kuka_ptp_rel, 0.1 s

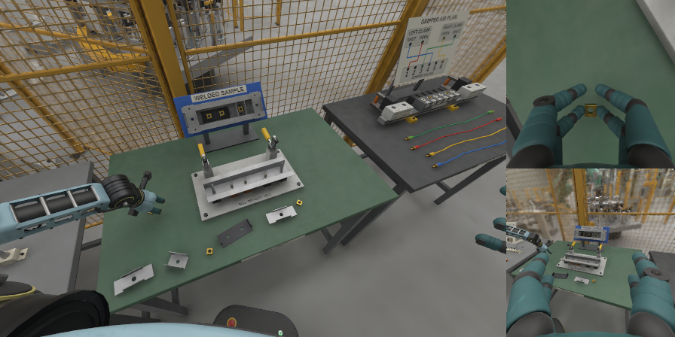R joints -27 27 70 135 -58 85 -129, 318 -331 1251, 66 72 -21, 73 -68 -3, 112, tips 19 -66 131, 19 66 131, -19 66 131, -19 -66 131. L joints 16 80 -51 109 -135 51 -48, 414 421 874, 32 14 -94, -1 -99 -15, 11, tips 19 14 131, 19 -13 131, -19 -16 132, -19 16 132. Torso joints 811. Base. Camera 127 12 1506, 63 10 -77, 15 -99 0

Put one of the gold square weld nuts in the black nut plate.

L: PTP_REL {A1 0.59, A2 -1.96, A3 -0.52, A4 2.31, A5 -1.12, A6 2.43, A7 -1.94}
L: GRIP(11.7)
L: SET_ring({ring_x 0.0, ring_y -1.4, ring_z -0.3})
